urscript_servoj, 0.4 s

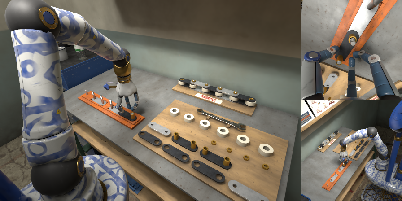R joints -47 21 -29 112 14 50 11, 443 162 54, 1 1 -100, 100 1 1, 29, tips 0 -44 146, 11 6 146, -10 6 146. Torso joints 474. Base. Camera 29 -342 542, 61 54 -58, 63 -78 -7
servoj([-0.8231, 0.3730, -0.5070, 1.9498, 0.2394, 0.8664, 0.1843])
rq_move(204)
set_thumb([0.000, -0.044, 0.146])
set_index([0.011, 0.006, 0.146])
set_middle([-0.010, 0.006, 0.146])
set_torso([0.474])
set_base([0.000, 0.000, 0.0000])

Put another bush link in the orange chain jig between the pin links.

servoj([-0.7369, 0.2485, -0.5628, 1.9550, 0.1647, 0.9743, 0.0911])
set_thumb([0.000, -0.043, 0.146])
